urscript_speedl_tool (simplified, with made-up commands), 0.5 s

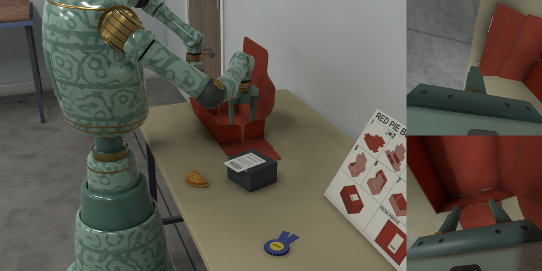R 122 765 1748, 2 100 1, 96 -2 28, 65. L -54 785 2157, -1 100 0, 29 1 -96, 0. Base. Camera 1638, -1 43 90, 100 2 0

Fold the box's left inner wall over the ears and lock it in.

right: speedl(in_tool([0.000, 0.000, 0.000, 0.00, 0.00, 0.00]), a=5)
right: rq_move(101)
left: speedl(in_tool([0.002, 0.011, 0.078, -0.01, 0.00, 0.00]), a=5)
left: rq_move(255)
set_base([0.000, 0.000, 0.000])
